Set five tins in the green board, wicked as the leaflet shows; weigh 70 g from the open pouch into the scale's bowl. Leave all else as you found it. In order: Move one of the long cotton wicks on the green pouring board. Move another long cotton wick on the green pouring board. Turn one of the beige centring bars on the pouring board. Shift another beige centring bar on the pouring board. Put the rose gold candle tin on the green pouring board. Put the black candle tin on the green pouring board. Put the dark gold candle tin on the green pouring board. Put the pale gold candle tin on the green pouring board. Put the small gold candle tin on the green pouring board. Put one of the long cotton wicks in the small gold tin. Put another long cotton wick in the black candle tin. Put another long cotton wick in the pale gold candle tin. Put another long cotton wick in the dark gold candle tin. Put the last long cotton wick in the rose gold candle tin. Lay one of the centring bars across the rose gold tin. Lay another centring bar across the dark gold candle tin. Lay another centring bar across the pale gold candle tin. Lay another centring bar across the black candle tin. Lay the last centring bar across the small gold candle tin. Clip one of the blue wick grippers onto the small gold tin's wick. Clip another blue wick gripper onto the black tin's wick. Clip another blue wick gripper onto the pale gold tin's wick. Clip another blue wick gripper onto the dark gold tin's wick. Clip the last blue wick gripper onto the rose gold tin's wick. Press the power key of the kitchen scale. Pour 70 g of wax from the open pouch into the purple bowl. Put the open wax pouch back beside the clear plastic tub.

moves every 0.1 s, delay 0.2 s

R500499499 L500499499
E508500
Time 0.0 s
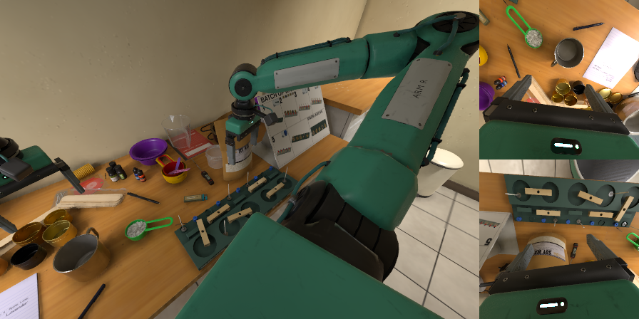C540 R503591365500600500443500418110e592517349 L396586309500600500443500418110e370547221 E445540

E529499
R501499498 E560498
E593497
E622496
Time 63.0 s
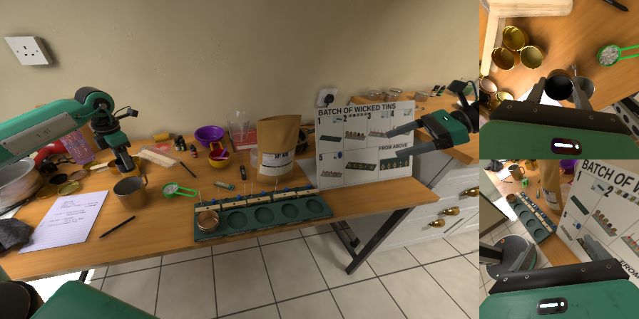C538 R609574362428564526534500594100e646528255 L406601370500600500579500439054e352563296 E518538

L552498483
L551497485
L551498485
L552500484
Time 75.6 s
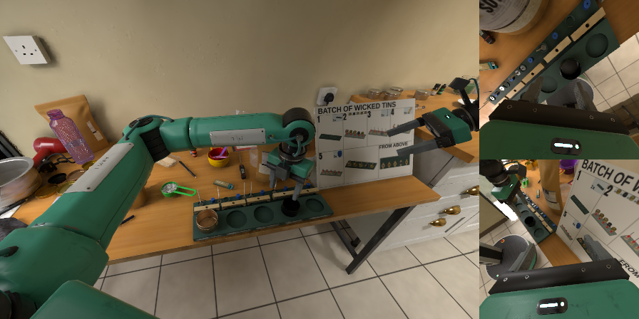C538 R609573362428564526534500594100e645527254 L526604345500600501577500436065e431563350 E518538

L444499510500504501500
L445499510500504501500
L446498512500504500500
L446500514500504500500
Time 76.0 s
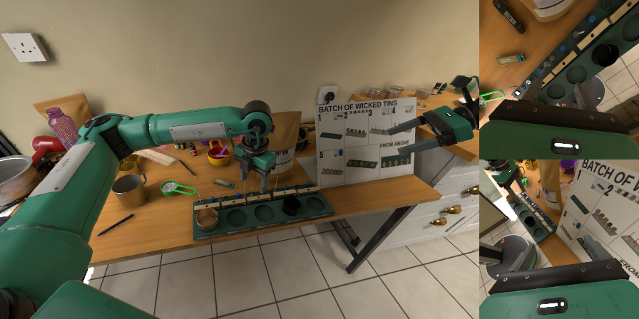C538 R609571362428564526534501594100e645527254 L503602350500600500573500431065e409561345 E518538

L445500516500504500500
L443500517500504501500
L443499518500504501500e457498473
L446500518500504500500e462497473
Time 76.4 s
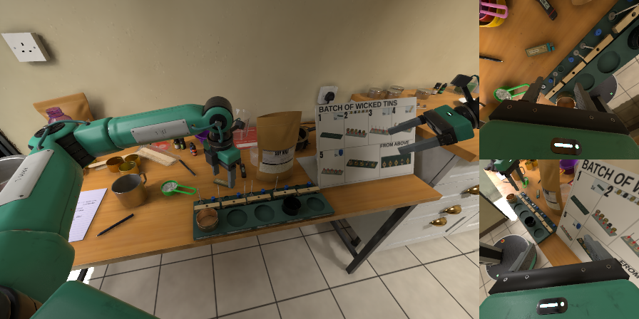C538 R609571362428564526534500594100e645527254 L481603356501600500569500427065e388562335 E518538

L447501518500504500500e465499473
Re500499503 L448502518500504500500e470501474
L448501519500504501500e475499476
L448500519500504501500
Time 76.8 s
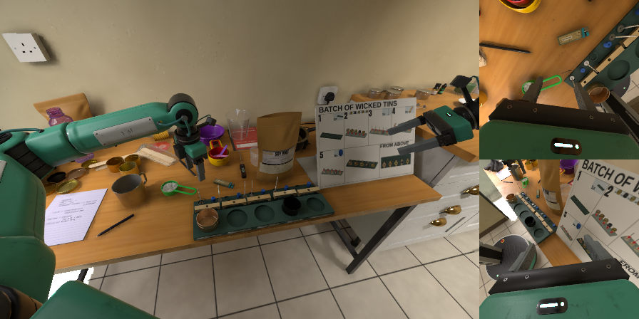C538 R609571362428564526534500594100e645527254 L460603363501600500565500424065e376561326 E518538

L449500518500504500500
L450498520501503500500
L450498520501503500500
L447497519500504501500
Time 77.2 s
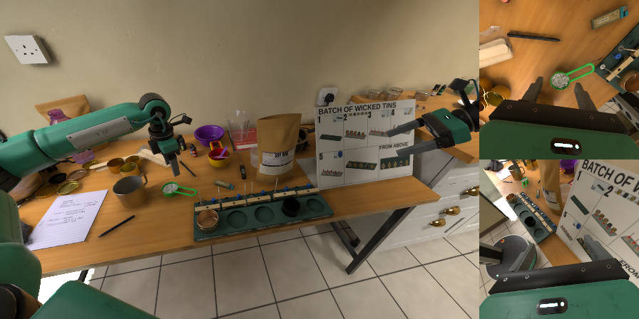C538 R609573362428564526534500594100e645528254 L436605372501600500559499419065e363563313 E518538

L445497518500504501500
L446498518500504500500
L448499518501504500500
L449500517501504500500
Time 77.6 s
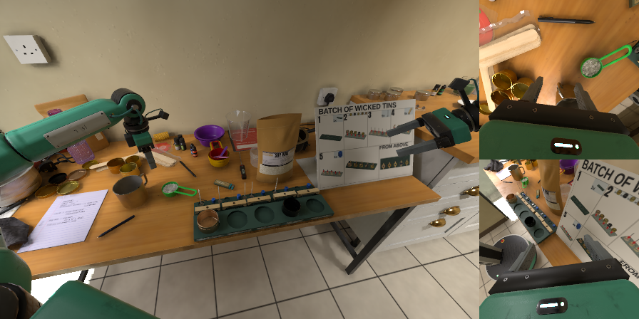C538 R609573362428564526534500594100e646528254 L413605381500600500555500416065e358563306 E518538

L449499517500504501500
L448498518500504501500
L450499518501504501500
L452504517501503500500e502498504
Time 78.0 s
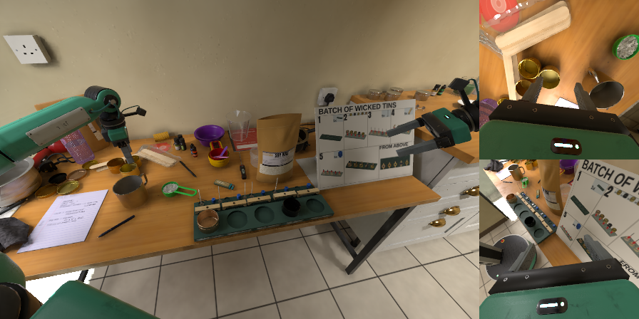C538 R609573362428564526534500594100e646528254 L391605388500600499549499413065e356563303 E518538

L457510516500503500500e504499507
L473521511
L489529505
L499520501501500501500
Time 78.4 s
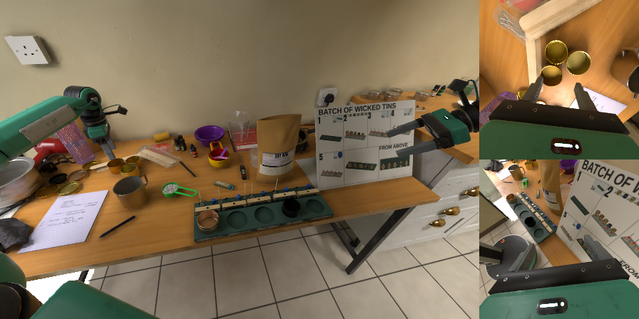C538 R609573362428564526534500594100e646528254 L373608395501600499546499411065e357563304 E518538

L501507499
hold
hold
hold
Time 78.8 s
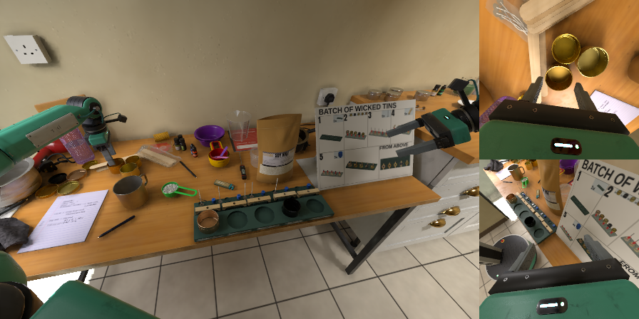C538 R609573362428564526534500594100e646528254 L370616396500600500545500411065e357564304 E518538

hold
L501498499
L503498499
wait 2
L500498499
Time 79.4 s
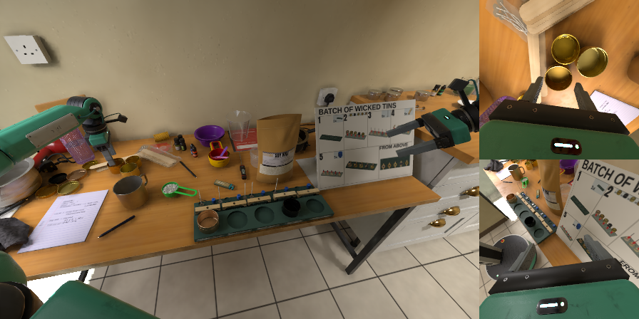C538 R609573362428564526534500594100e646528254 L371616396500600500545500411065e357564304 E518538

hold
L500499499500500500507
L500502499
L500506500
L500510500
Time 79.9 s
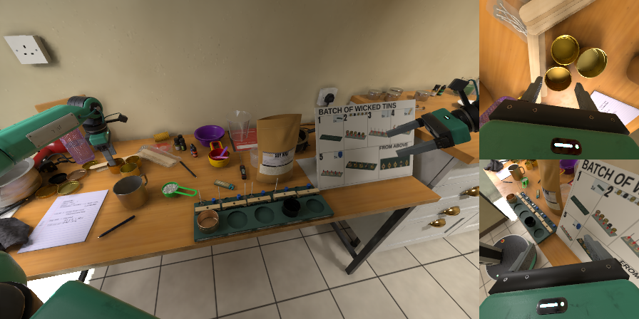C538 R609573362428564526534500594100e646528254 L371616396500600500545500411072e357564304 E518538

L500513500
L500515499
L500513499
L500508499
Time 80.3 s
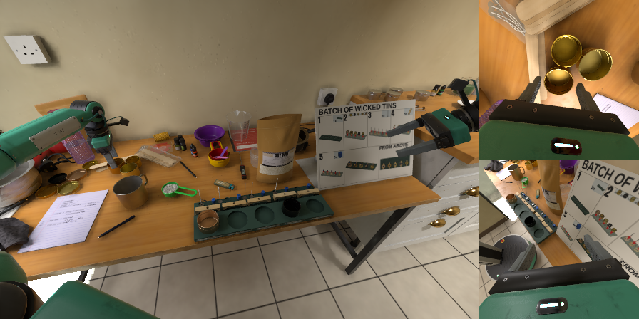C538 R609573362428564526534500594100e646528254 L371621397500600500545500411072e357565304 E518538

L500504500
hold
hold
hold
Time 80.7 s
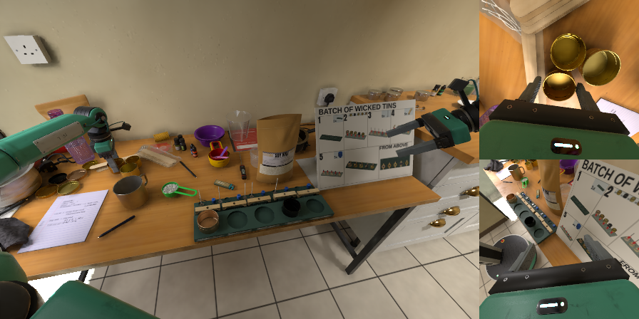C538 R609573362428564526534500594100e646528254 L371625397500600500545500411072e357566305 E518538

L501498499500500500496
hold
L501498499500500500496
hold
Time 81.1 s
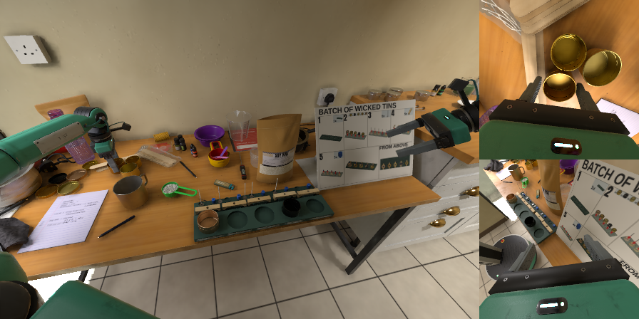C538 R609573362428564526534500594100e646528254 L371625397500600500545499411068e357566305 E518538

L500498499501500500496
hold
L500499499500500500496
hold
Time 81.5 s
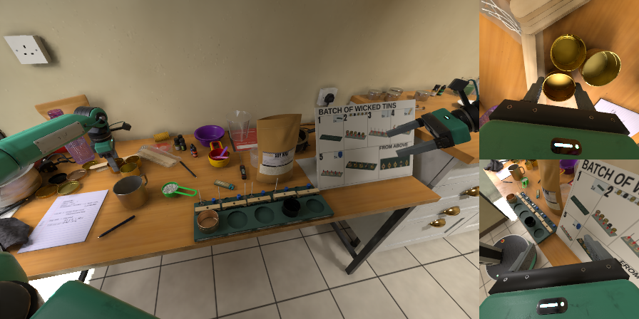C538 R609573362428564526534500594100e646528254 L371624397500600500545500411062e357566304 E518538

L501496499500500500496
L500486499
L500474499
L501462498
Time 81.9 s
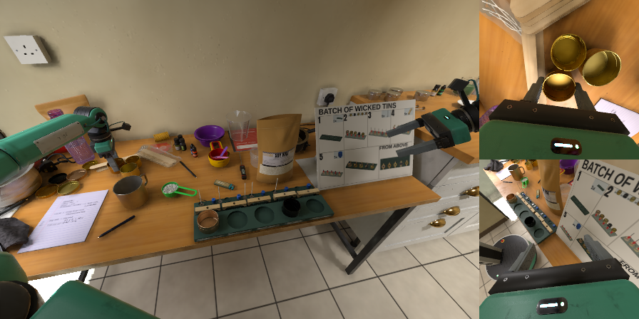C538 R609573362428564526534500594100e646528254 L371624397500600500545500411061e357565304 E518538

L505455495
L514454491
L526460486
L538475479
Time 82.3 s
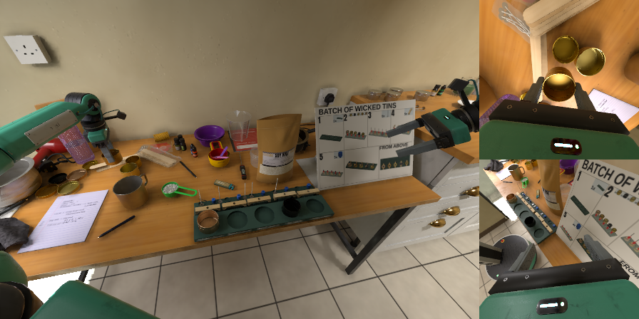C538 R609573362428564526534500594100e646528254 L372608396500600500545500411061e357563304 E518538

L547490474
L550499472
L549502473
Re498501503 L550501474e502498503
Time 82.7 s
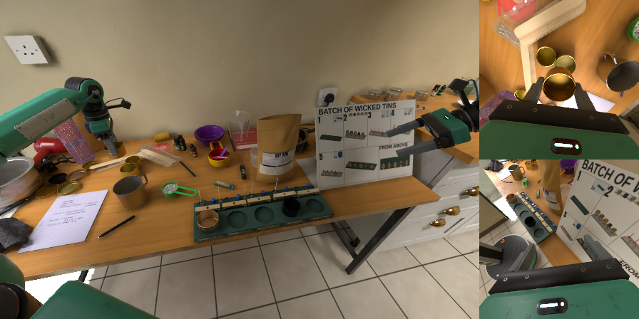C538 R609573362428564526534500594100e646528254 L388599388500600501545501411061e355562301 E518538

L551499475e504497507
L551499475
L550500475
L550500474
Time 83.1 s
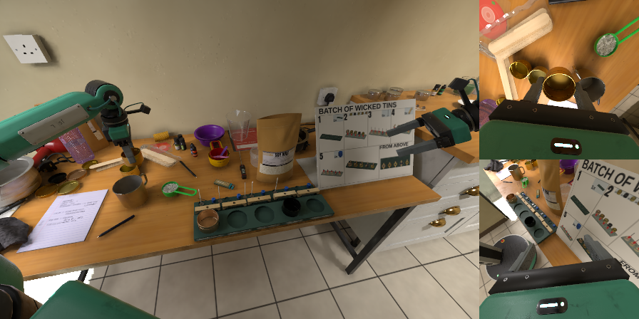C538 R609573362428564526534501594100e645527254 L409599377500600500545500411061e356561303 E518538

L549499474
L549498474
L550498475
L550499475e520499526
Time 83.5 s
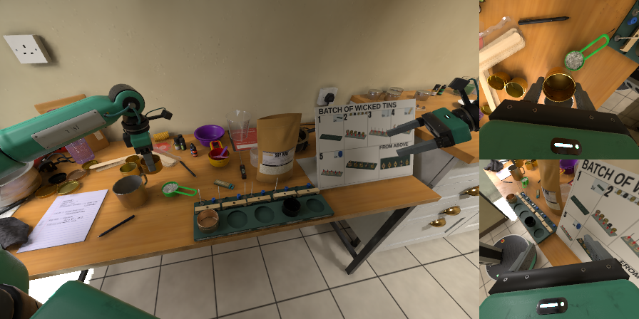C538 R609573362428564526534500594100e645527254 L430599367500600500545500411061e360561309 E518538

L550501475e522498527
L549501474
L550501474
L552499474
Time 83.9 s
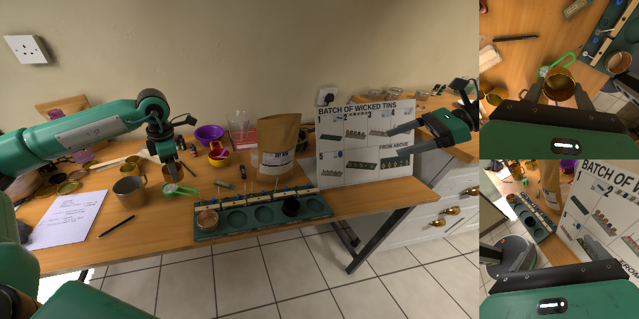C538 R609573362428564526534500594100e645527254 L451599356500600500545500411061e369561320 E518538

L552498474
L551497474e543497532
L550498474e545497530
L548500473e546497526
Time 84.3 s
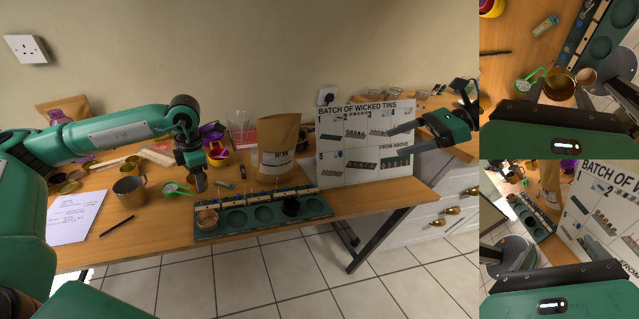C538 R609573362428564526534500594100e645527254 L470599347500600500545500411061e380561330 E518538

L545507474
L536523481
L525537488
L511540495
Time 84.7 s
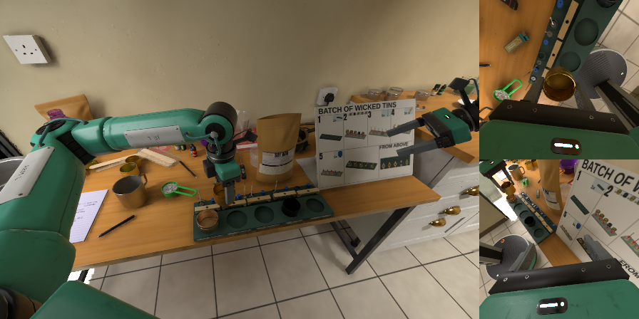C538 R609573362428564526534500594100e645527254 L493601335500600500545500411061e403562343 E518538

L501533499
L498517500
hold
hold
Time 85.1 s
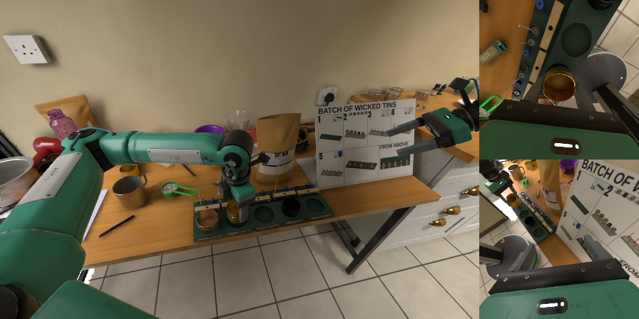C538 R609573362428564526534500594100e645527254 L497617334500600500545500411061e405569344 E518538

hold
L499500500
hold
L499501499
L499502499
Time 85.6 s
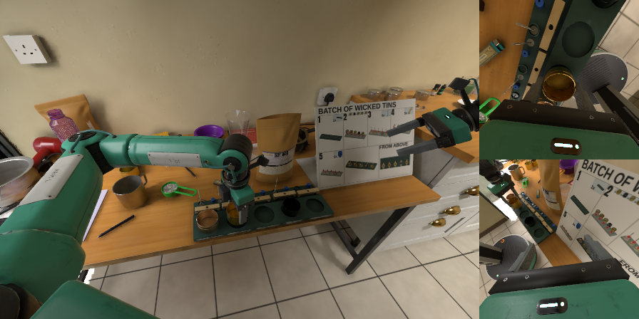C538 R609573362428564526534500594100e645527254 L497617334500600500545500411061e405569344 E518538

L499505499
L499507499
L499508499
L499508500
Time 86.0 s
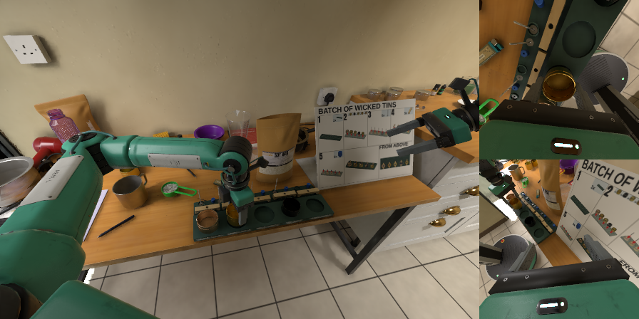C538 R609573362428564526534500594100e645527254 L497619334500600500545500411061e405570344 E518538

L500506500
L500504500
hold
hold
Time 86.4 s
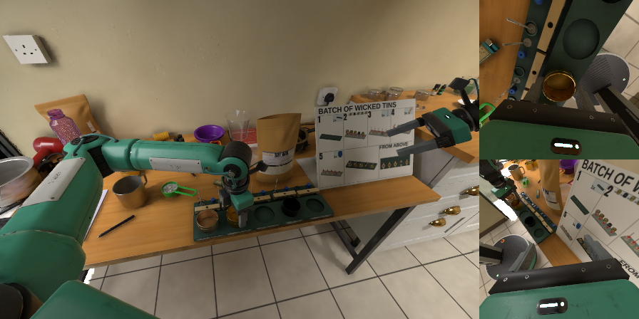C538 R609573362428564526534500594100e645527254 L497622334500600500545500411061e405572343 E518538

L499500499500500500514
L499500499500500500511
hold
L500491500
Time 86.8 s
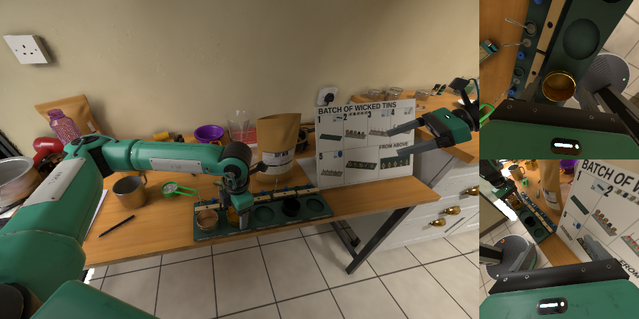C538 R609573362428564526534500594100e645527254 L497622334500600500545500411074e405572343 E518538

L500478500
L496465501
L491458503e494477499
L478466510500498500500e480479493
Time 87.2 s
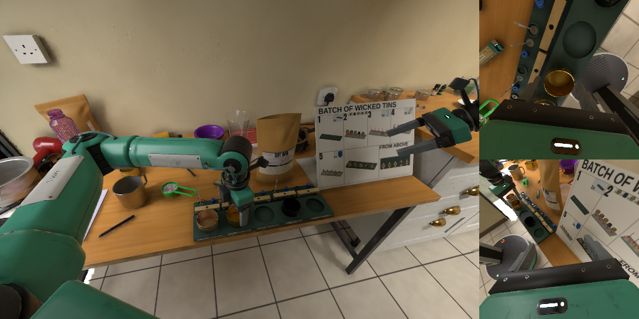C538 R609573362428564526534500594100e645527254 L497614334500600500545500411072e405568344 E518538

L463482519500495500500
L452493525500492500500
L449495526500491500500
L450497525500491501500
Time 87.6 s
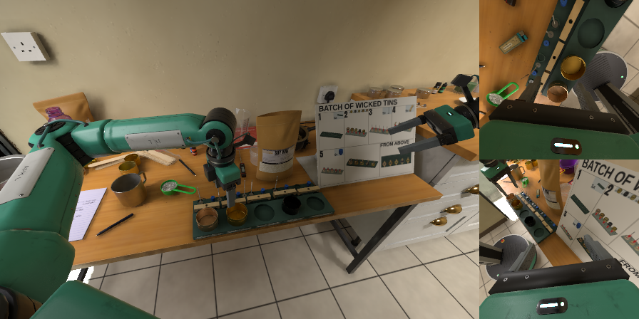C538 R609571362428564526534500594100e645526254 L483602341501600500551500414072e391561337 E518538

L451497525500492501500e463498472
L451498524500492500500e467497472
L450500523501491500500e468498471
L450502522500491500500e472502472
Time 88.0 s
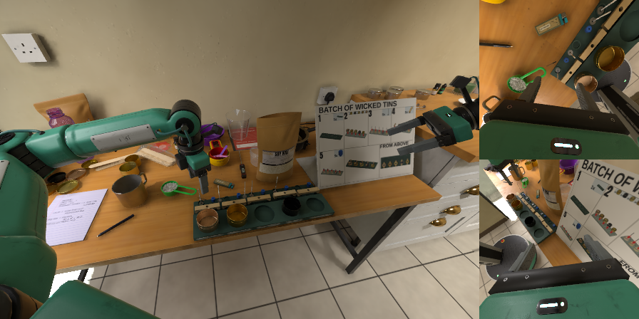C538 R609573362428564526534500594100e645528254 L465604351500600500560500420072e378563328 E518538

L451500523500491501500e476499475
L451500524500491501500
L450501526501491500500
L448500526501492500500
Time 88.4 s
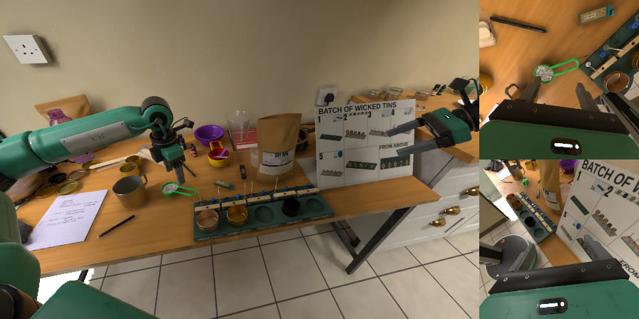C538 R609573362428564526534500594100e645527254 L442604362500600499571499430072e363562313 E518538

L446499525500492501500
L448498525500491501500
L450498526501491500500
L451498526501492500500
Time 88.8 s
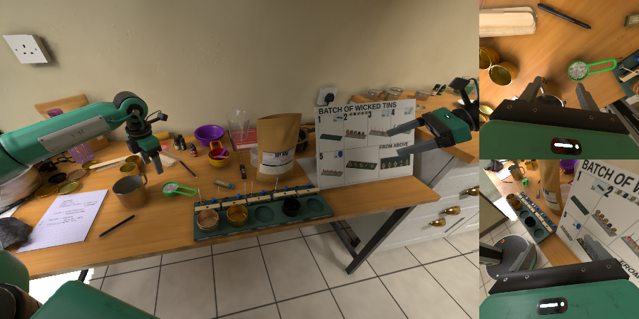C538 R609573362428564526534500594100e645527254 L419604374500600499579499439072e357562305 E518538

L449499525501492501500
L451504524500492501500
L454509523500493500500
L467519516501496500500
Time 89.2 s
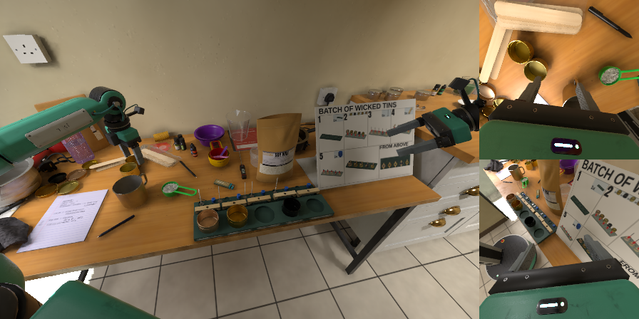C538 R609573362428564526534500594100e645527254 L398605384500600499586499449072e356562302 E518538

L484528505501498501500
L496523499
L501510498
hold
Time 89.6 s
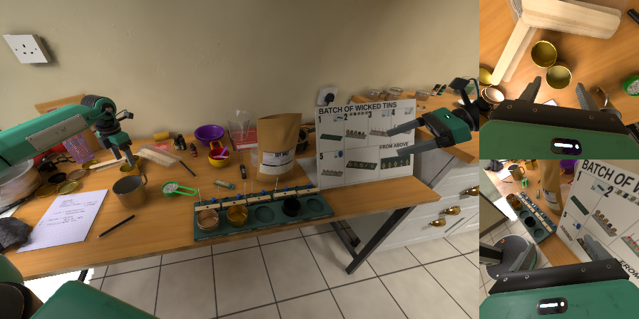C538 R609573362428564526534500594100e645527254 L389615388500600500588500453072e355564301 E518538

hold
L500501499
L500505500
L500509499e501499503
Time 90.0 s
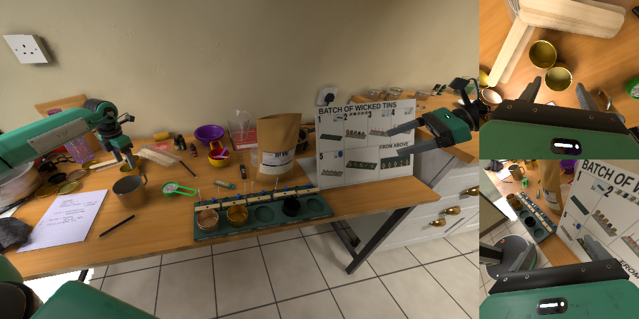C538 R609573362428564526534500594100e645527254 L389615388500600500588500453072e355564301 E518538

L500512498e501499502
L500514499
L501514499
L501510499
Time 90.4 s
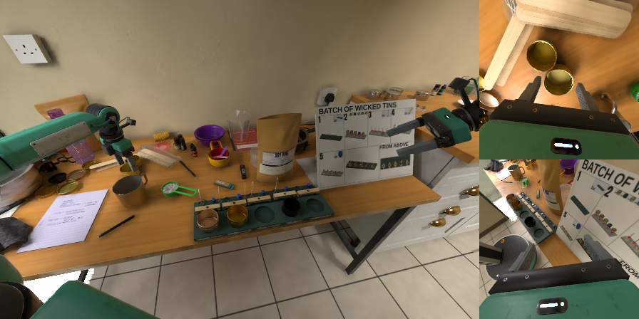C538 R609573362428564526534500594100e645527254 L388621388500600500588500453072e355564301 E518538

L501505499
hold
hold
L500499499
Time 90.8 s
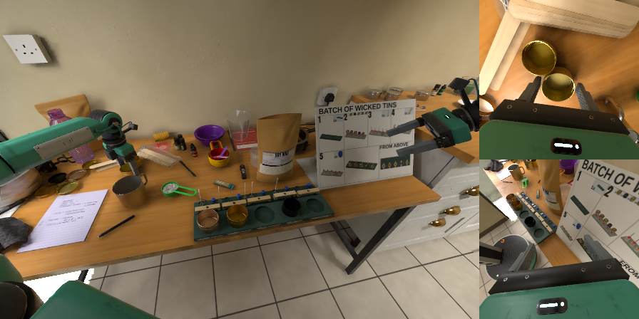C538 R609573362428564526534500594100e645527254 L389624388500600500588500453072e355564301 E518538

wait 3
L501498499500500500496
hold
L500499499500500500496
L500499499
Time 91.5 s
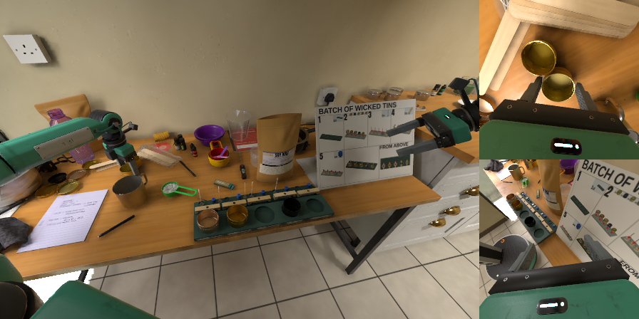C538 R609573362428564526534500594100e645527254 L389624388500600500588500453068e355564301 E518538

L500499499500500500496
hold
L501499499500500500496
hold
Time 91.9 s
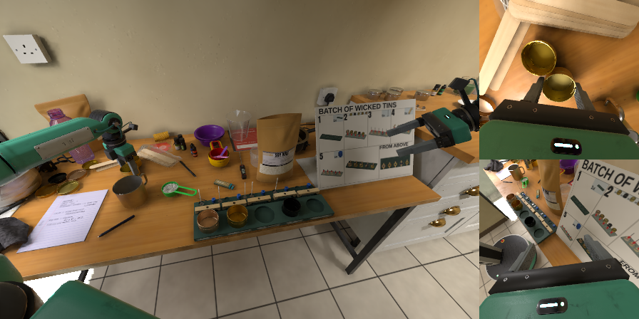C538 R609573362428564526534500594100e645527254 L389624388500600500588500453060e355564301 E518538

L500492500500500500496
L499481500
L499468499
L500458498
L506453496
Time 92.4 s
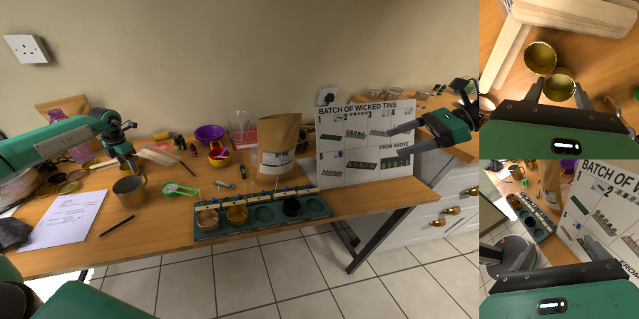C538 R609573362428564526534500594100e645527254 L389619389500600500588500453060e355563301 E518538

L515454492
L528465487
L540482482
L548496479
